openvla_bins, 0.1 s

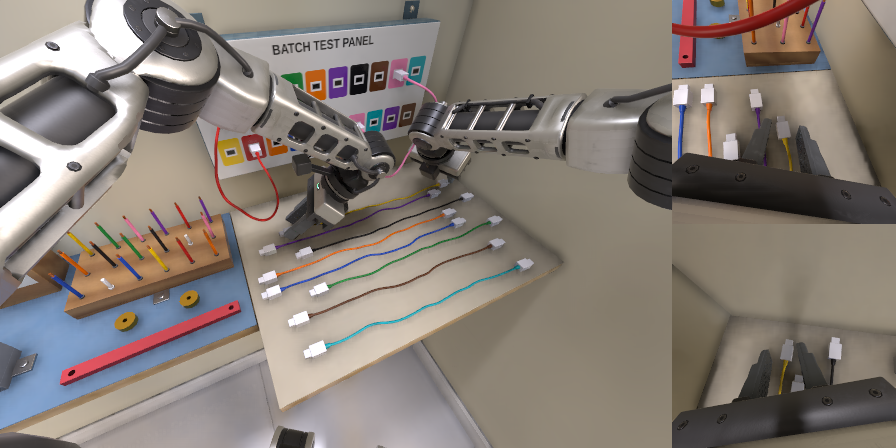R 253 -119 616, 45 21 87, 72 49 -49, 34. L -87 3 518, -69 53 49, -5 -71 70, 34. Base. Head 9 46. Camera 397, 0 -70 -71

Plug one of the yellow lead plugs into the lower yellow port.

127 129 129 128 128 128 78 128 129 129 128 128 128 78 128 128 128 128 128
